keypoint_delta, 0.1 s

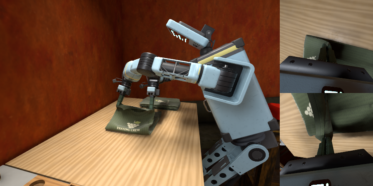R 73 303 960, -9 95 -30, 29 31 91, 4. L -139 304 1037, -35 91 -20, 29 31 90, 6. Base. Camera 427, 0 21 98, 100 -1 0

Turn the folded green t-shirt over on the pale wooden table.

R500500500502501505499499497 L500500500498498495502502505 B500491500
